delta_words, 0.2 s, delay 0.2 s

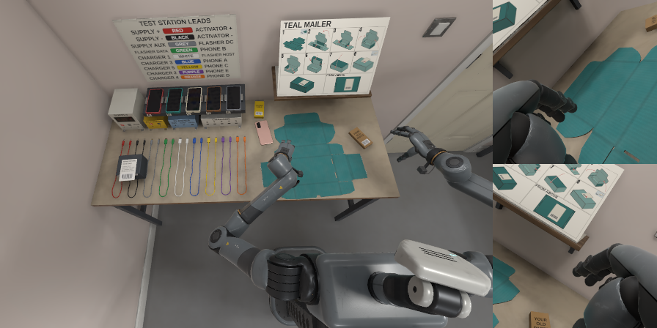R 595 865 460, -23 91 34, -10 -37 92, 96, tips 17 -13 122, 29 106 123, 6 107 125, -18 107 121. L 153 981 468, 4 99 13, -34 14 -93, 96, tips 17 13 122, 29 -106 123, 6 -107 125, -18 -107 121. Base. Camera 1940, -3 91 41, 100 3 0

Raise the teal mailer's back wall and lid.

R left 44 up 13 away 52 tipaway 7 cw 3 tipleft 6t500500500i500500500m500500500r500500500 L right 0t500500500i500500500m500500500 B500500500
